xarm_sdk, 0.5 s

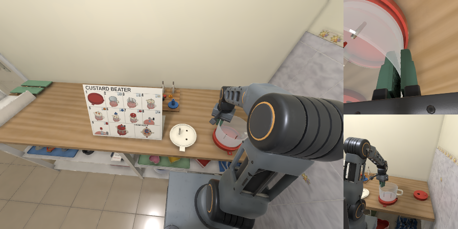R 422 -59 111, -5 -7 -100, 49 87 -8, 5. Base. Camera 17 173 627, 65 5 -76, 8 -100 0
arm.set_servo_cartesian([422.4, -59.3, 110.8, -175.3, -0.3, 150.4])
arm.set_gripper_position(50)
base.move(0.0, 0.0, 0.0)

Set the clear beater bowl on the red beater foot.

arm.set_servo_cartesian([421.6, -60.1, 98.6, -175.0, -0.3, 150.3])
arm.set_gripper_position(0)
base.move(0.1, 0.0, 0.0)
